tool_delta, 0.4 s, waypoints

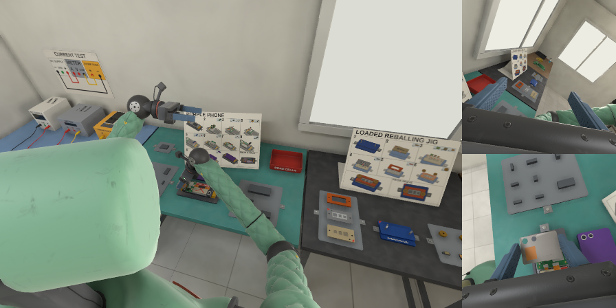R -267 830 739, -51 85 16, 29 0 96, 68. L -149 451 723, 99 12 -11, -6 -33 -94, 110. Base. Camera 916, -3 67 74, 100 4 0

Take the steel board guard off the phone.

R551455536501499500490 L500500500500500500500 B500500499
